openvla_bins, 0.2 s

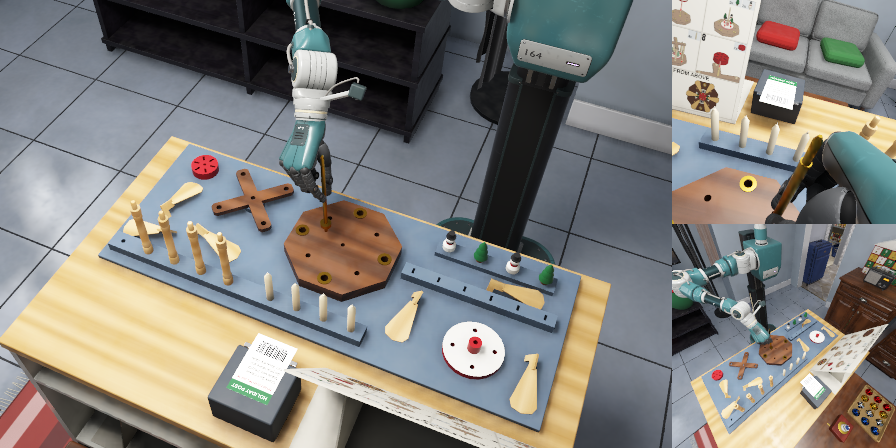R -23 -57 1305, 31 75 58, -54 64 -54, 0, tips 15 37 124, 16 55 126, 6 45 63, -10 43 56, -22 42 51. Base. Camera 1948, 1 -63 -78

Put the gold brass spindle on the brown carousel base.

145 139 132 128 121 120 0 128 128 128 128 128 128 128 128 128 128 128 128 128 128 128 128 128 128
